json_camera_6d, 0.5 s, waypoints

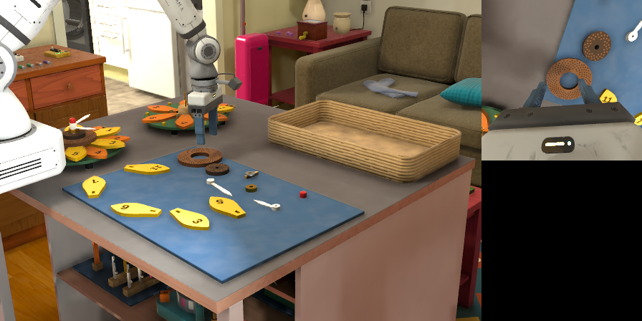R -86 -65 1711, 3 93 36, -37 35 -86, 66. Base. Camera 625, -2 -93 -36
{"arm": {"position": [-0.086, -0.065, 1.711], "rotation": [0.928, 0.111, -0.355, -0.371, 0.346, -0.862], "gripper": 0.066}, "base": [0.000, 0.000, 0.000]}

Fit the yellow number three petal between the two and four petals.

{"arm": {"position": [-0.093, 0.005, 1.529], "rotation": [0.816, 0.188, -0.547, -0.578, 0.309, -0.755], "gripper": 0.066}, "base": [0.000, 0.000, 0.000]}
